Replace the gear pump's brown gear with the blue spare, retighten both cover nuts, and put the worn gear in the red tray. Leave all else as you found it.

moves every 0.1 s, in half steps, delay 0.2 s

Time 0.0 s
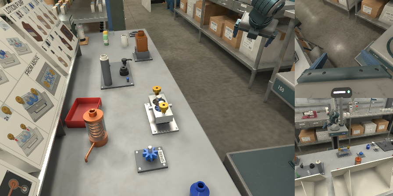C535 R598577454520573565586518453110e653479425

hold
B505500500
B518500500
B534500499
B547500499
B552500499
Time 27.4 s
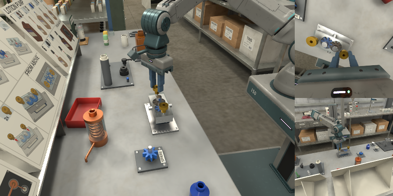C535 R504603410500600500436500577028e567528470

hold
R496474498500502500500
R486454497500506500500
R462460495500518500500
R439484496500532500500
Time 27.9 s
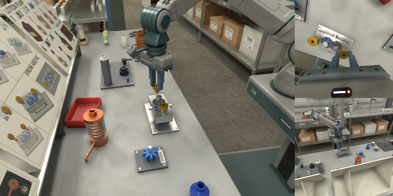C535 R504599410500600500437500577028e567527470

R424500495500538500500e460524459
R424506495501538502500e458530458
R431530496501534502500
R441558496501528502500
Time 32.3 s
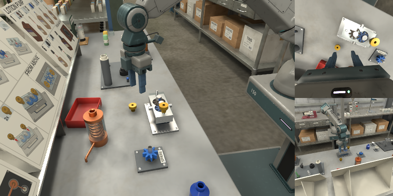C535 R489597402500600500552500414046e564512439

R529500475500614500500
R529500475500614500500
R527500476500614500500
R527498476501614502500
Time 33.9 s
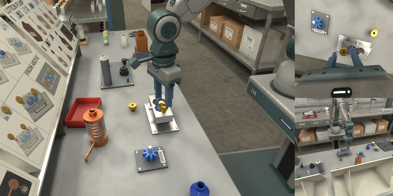C535 R509599384500600500458501591046e582497403

hold
hold
hold
R500502500500494500496
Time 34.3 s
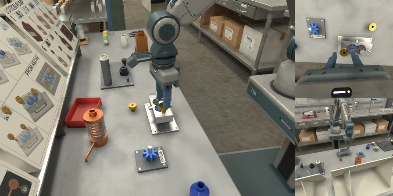C535 R509600384501600500467500594046e582497400

R500506500500486500500e500500493
R501512502501478502500
R502516499501474502500e499502491
R503516501498472501500
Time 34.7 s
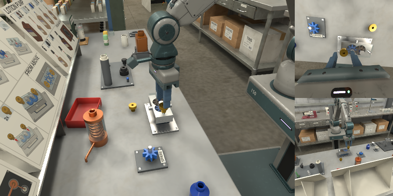C535 R509600384501600500463500593042e582497400

R502516499498472501500
R501512502500478500500
R500508500500484500500
R500504500500492500500
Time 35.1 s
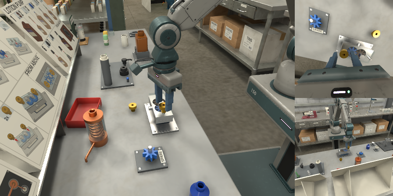C535 R509604384499600500443500582042e581498400

hold
hold
R500500500500500500460
R500500500500500500460
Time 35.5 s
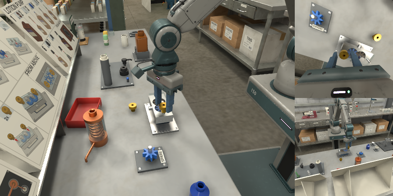C535 R509604384499600500439500579042e581498400

R500500500500500500471
hold
R500500500500492500500
R500500500500454500500
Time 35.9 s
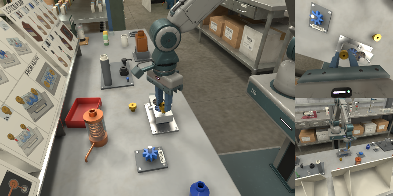C535 R509604384499600500439500579029e581498400

R500500500499414498500
R500500500499392498500
R500500500499386498500
R500500500499386498500
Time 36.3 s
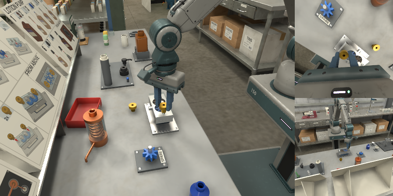C535 R509604384499600500412499548029e580498402

R500500500501388497500
R500500500501388497500
R500500500501386497500
R500500500499386498500e487506536
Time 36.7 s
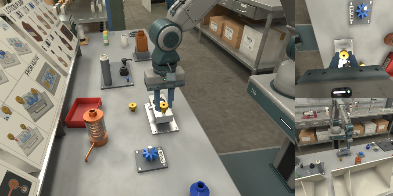C535 R509604384499600500409499459029e578498409

R500502500501388497500
R500502500501388497500
R500502500501386497500
R500502500499386498500
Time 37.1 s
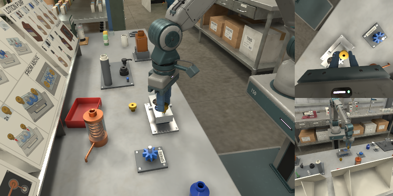C535 R510604384500600500458500409029e577498415

R500502500499386498500
R500502500499386498500e485512537
R500502500499388498500
R500502500499388498500
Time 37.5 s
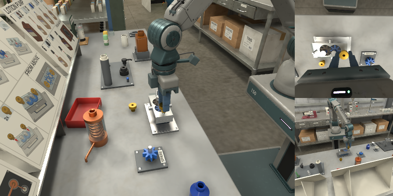C535 R510604384500600500538500408029e575500421

R502502499499386498500
R502502499499386498500e484518538
R502502499499388498500
R502502499499388498500
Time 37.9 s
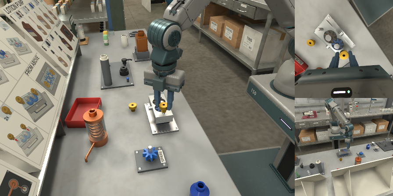C535 R509604384500600500594500465029e572502428

R502502499499386498500
R502502499501386497500
R502502499501386497500e482530539
R502502499501386497500
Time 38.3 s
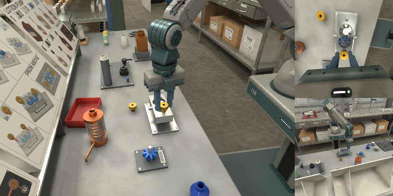C535 R509604384499600500590501544029e569506435

R502502499499388498500
R504502500499388498500
R504502500501386497500
R504502500501386497500e481538533
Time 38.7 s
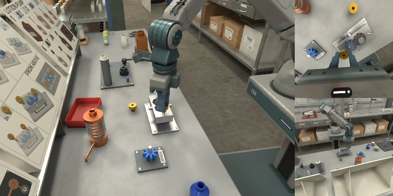C535 R509604384499600500529500596029e566512443

R504502500501390497500
R504502500499408498500
R504502500499426498500
R504502500499436498500e487530520
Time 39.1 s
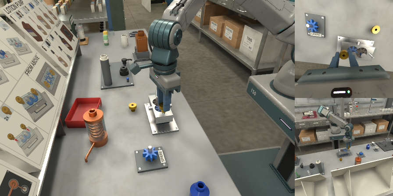C535 R509604384499600500452499587029e563518449

R504502500501448497500e478554533
R504502500499472498500
R504502500499492498500e491524512
hold
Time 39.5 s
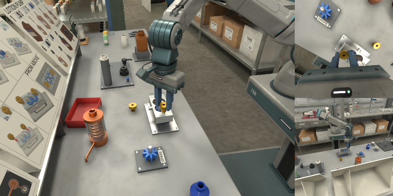C535 R509604384499600500420499560029e560525454

hold
R500500500500500500500
hold
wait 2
R500500500500500500510
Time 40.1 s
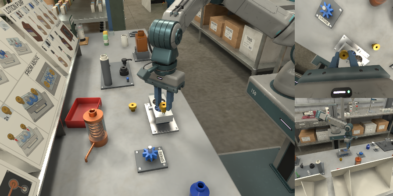C535 R509604384499600500419499559029e559528456

R500500500500500500509
hold
hold
R501500502500512500500
R503500501501552497500
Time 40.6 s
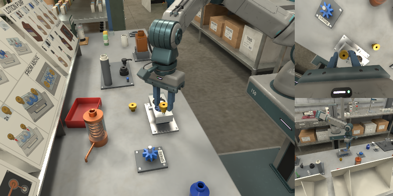C535 R509604384499600500419499559038e559528456

R503502498501590497500
R502502499500608500500e512466478
R500500500501612502500
R501498502501614502500
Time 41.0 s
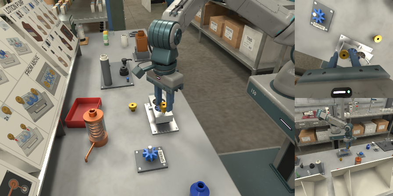C535 R510604384500600500444500583038e560525454

R500498500500614500500e514468473
R500500500500612500500
R498500501500612500500
R500498500500614500500
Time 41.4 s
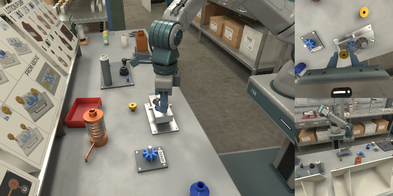C535 R510604384500600500522500598038e563517448

R500498500500614500500e514472470
R500500500502612499500
R500500500502612499500
R500500500501612502500
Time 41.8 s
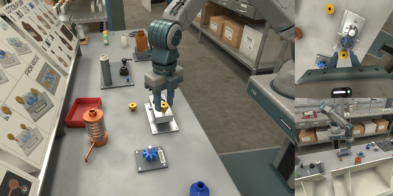C535 R510604384500600500586500551038e566511442

R500500500501612502500e516478469
R500500500500612500500
R500498500500614500500
R500498500500614500500
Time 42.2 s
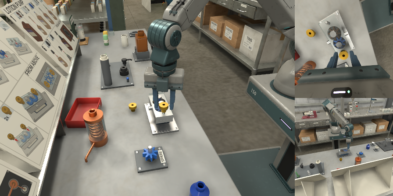C535 R510604384500600500596500472038e569506434

R500500500500612500500
R500500500500612500500e510488470
R500500500503612501500
R500498500503612501500
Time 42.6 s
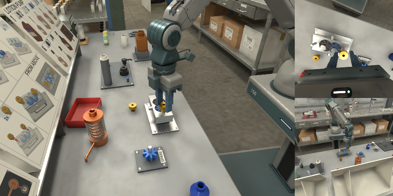C535 R510604384500600499545499411038e572502427

R500500500500612500500
R500500500498614501500
R500500500501614502500e512492474
R500498500501612502500
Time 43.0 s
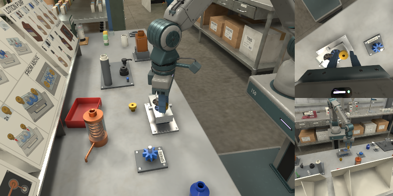C535 R510604384501600500466500406038e575500420

R498500501500612500500
R500500500500612500500
R500500500501612502500
R500498500501612502500
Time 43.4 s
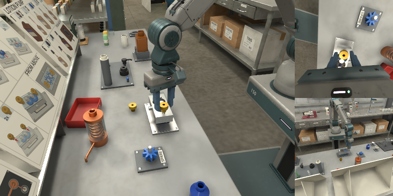C535 R509604384500600499404500470038e577498412

R500498500501614502500e508498474
R500500500500614500500
R500500500500602500500
R500500500501562502500
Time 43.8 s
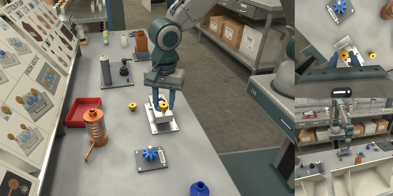C535 R509604384500600500409500540038e579498408

hold
R501500502500504500500
hold
R500500500
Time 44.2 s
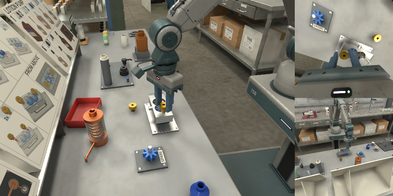C535 R509604384499600500438499578038e580497404

R500500500500498500462
hold
hold
hold
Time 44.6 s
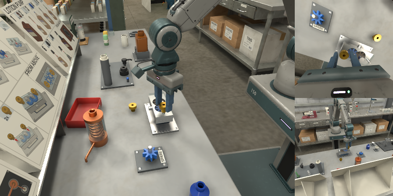C535 R509604384500600500438500578033e580498404

R500500500500490500500
R500500500500450500500
R500500500499410498500
R500500500499390498500
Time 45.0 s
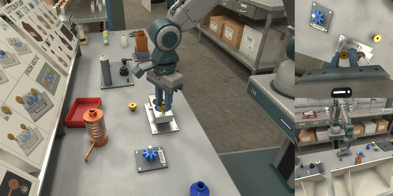C535 R509604384499600500433500574029e580497405

R500500500499388498500
R500500500500388500500e489504535
R500500500499386498500
R500500500499386498500
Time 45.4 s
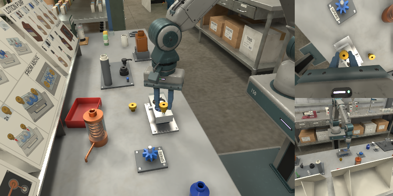C535 R509604384500600500401500516028e579498409

R500500500499386498500
R500500500499388498500
R500500500499388498500
R500500500500386500500
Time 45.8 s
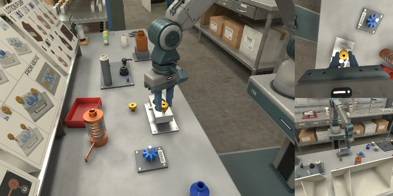C535 R509604384500600500421500438028e577499416

R500500500500386500500e484512536
R500500500499388498500
R499500498499388498500
R499500498500386500500
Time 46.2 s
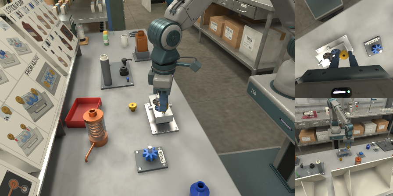C535 R510604384500600500492500400028e574500423

R499500498500386500500
R499500498500386500500e484520538
R499500498499388498500
R499500498499388498500
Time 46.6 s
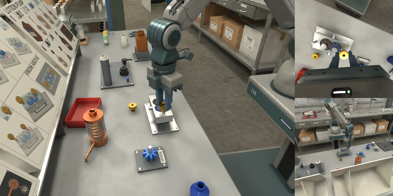C535 R509604384500600501574500433028e571504431

R499500498497386499500
R499500498497386499500
R499500498499386498500e483528537
R501500497499388498500
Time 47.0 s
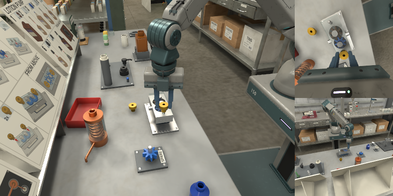C535 R509604384500600501600500498028e568507437

R501500497499388498500
R501502497499386498500e482534535
R501502497499386498500
R501502497499386498500
